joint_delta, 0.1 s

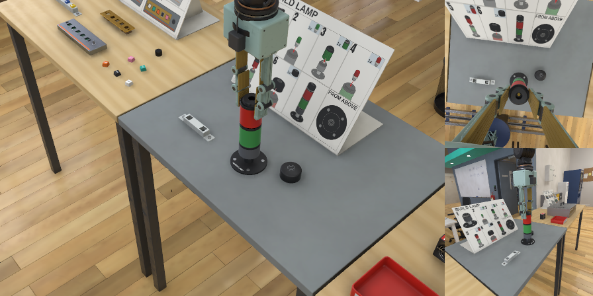R joints 31 42 74 0 64 164, 810 -471 198, 0 0 -100, -26 -97 0, 52. Torso joints 78. Base. Camera -48 -996 1009, 59 42 -69, 58 -81 0

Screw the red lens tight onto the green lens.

R500500500500500500514 B500500500
